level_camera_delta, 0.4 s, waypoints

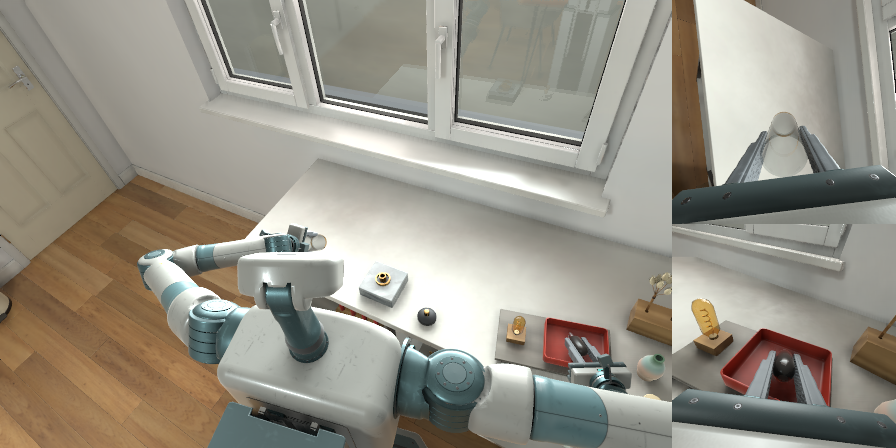R 477 1214 569, 5 50 86, 100 0 -5, 31. L -280 1125 967, 20 74 64, 37 -66 65, 58. Camera 1260, -12 73 68, 99 17 0

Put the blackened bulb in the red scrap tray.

R500499500499500500520 L500499500499500500492
